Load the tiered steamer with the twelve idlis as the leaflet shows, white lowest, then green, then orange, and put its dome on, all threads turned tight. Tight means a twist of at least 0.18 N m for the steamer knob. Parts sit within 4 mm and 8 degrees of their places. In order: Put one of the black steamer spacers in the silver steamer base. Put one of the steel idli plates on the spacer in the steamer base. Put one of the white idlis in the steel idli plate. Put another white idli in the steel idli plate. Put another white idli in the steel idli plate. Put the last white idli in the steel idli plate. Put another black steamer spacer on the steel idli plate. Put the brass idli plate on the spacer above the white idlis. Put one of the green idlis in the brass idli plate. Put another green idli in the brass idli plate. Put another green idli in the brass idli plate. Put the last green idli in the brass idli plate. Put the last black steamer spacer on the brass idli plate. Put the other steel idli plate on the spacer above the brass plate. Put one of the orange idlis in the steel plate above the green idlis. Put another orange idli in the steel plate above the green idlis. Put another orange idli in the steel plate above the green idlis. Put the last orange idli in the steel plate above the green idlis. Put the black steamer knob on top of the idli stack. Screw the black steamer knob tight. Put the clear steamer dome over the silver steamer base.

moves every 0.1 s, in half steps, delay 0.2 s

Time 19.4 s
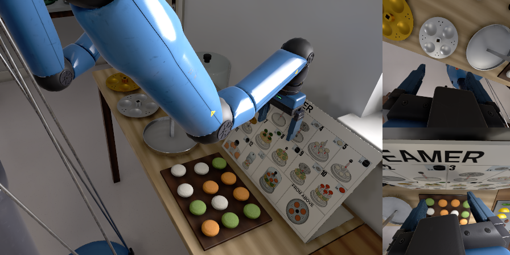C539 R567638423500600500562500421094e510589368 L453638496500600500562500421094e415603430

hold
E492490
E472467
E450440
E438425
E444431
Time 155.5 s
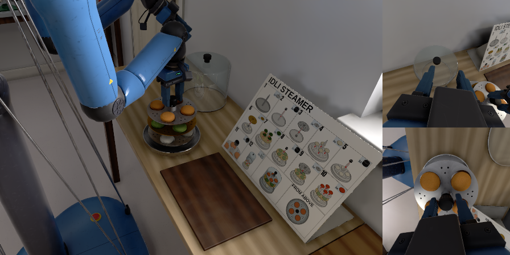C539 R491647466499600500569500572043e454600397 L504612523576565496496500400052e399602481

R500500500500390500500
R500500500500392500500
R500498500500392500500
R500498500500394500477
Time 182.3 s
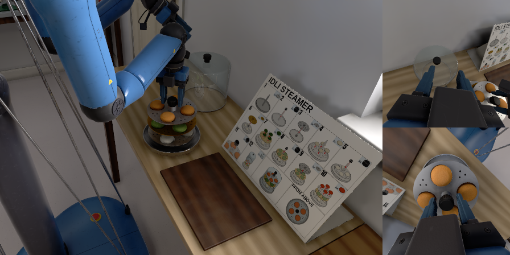C539 R491648466500600500403500526048e453601396 L504612523576565496496500400052e399602481

R504470497 L517514506
R512452488501500498500 L532526511
R537454465504500497500 L549540517
R559468440504500497500 L558548522
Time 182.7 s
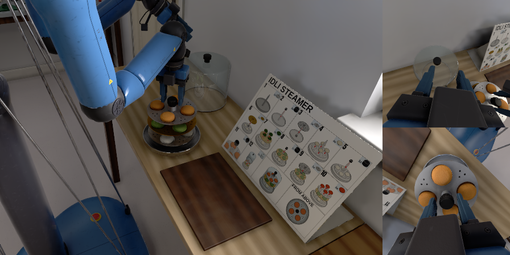C539 R492644465500600500404500526048e454600396 L507614524576565496496500400052e401602482

R569488427 L561550521
R572506426 L556544518
R573518424 L541534516
R570522425497500501500 L523522511
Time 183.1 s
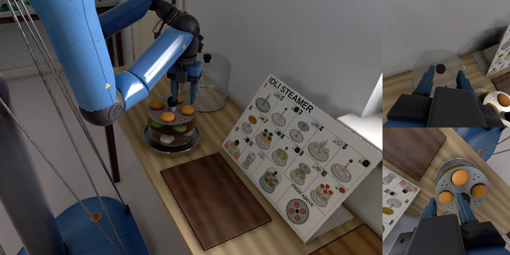C539 R505638453502600502404501526048e454601392 L519624529576565496495500400052e410600488

R569524427 L511510505
R561524434497500501500
R548520448
R533514465496500500500
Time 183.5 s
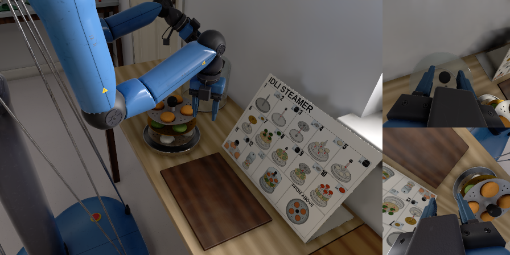C539 R520643437500600502404500526048e457601390 L524629531576565496495500400052e413600489

R517506484
hold
hold
L497518501
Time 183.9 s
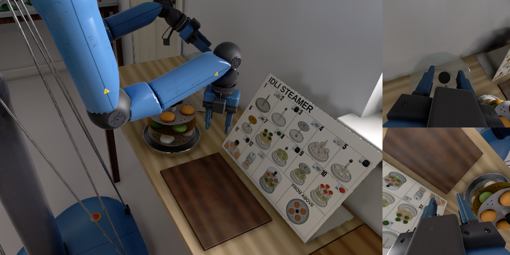C539 R526646431500600500404500526048e459601391 L524629531576565496496500400052e413600489

L498536499501502498500
L500540500
L500534500
L500520500
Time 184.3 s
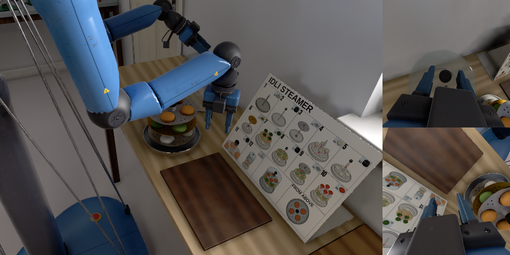C539 R526646431500600499404500526048e459601391 L524633531576564496495500400052e412600489

hold
hold
L498498499500500500468
hold
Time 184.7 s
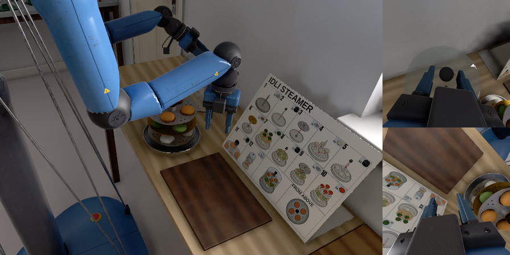C539 R526646431500600499404500526048e459601391 L524637531577564496495500400052e412600489

L500500500
R500500500
hold
hold
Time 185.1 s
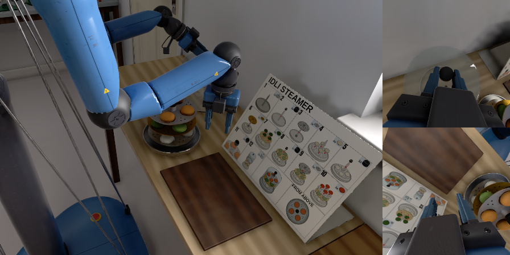C539 R526646431500600499404500526048e459601391 L524637531577564496495500400032e412600489

L500496500
L500478500
L499452497500502500500
L495424487501508498500
L488408474499514497500
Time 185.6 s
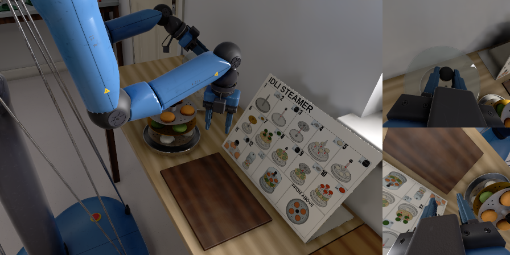C539 R526646431500600499404500526048e459601391 L524633531576565495494500400031e412600489

L484402465499518497500
L481404462501520498500
L479408456501522498500
L477412451499524497500
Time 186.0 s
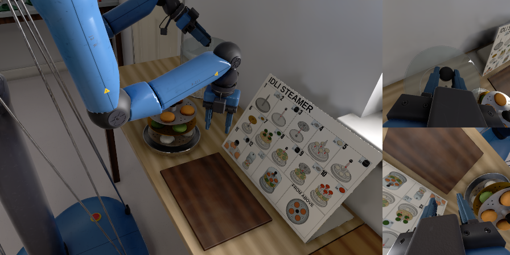C539 R526646431500600499404500526048e459601391 L521616525575565487484499401031e413600490

L472420439499526497500
L464432429501530498500
L458446417501532498500
L456458412499532497500
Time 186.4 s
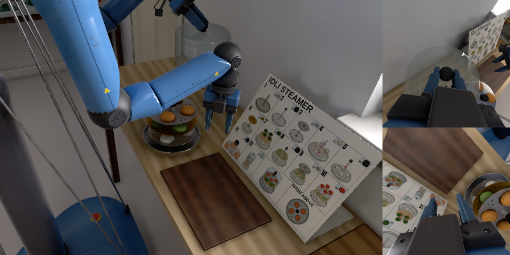C539 R526646431500600499404500526048e459601391 L515597511570565471463499407031e415599491

L454472408499532497500
L451482405499534497500
L451492405500532500500
L450496407500532500500
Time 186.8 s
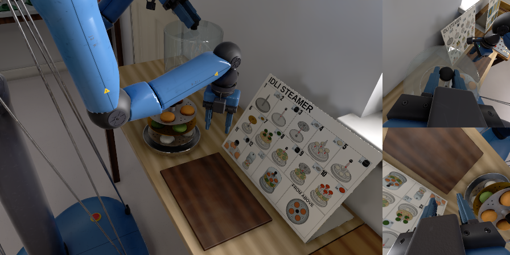C539 R526646431500600499404500526048e459601391 L505591491562564455442500419031e412600487

L451496409498532499500
L453496415498528499500
L463496435498522499500
L473496456498516499500
